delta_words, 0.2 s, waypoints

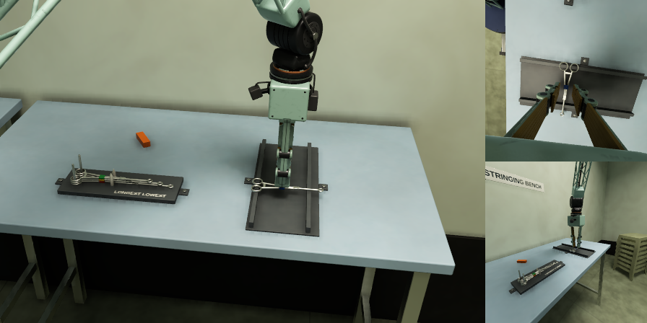R 111 682 1058, 0 100 0, 11 0 99, 35. Camera 746, 1 53 85, 100 -3 0

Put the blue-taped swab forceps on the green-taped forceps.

R down 20 tipaway 0
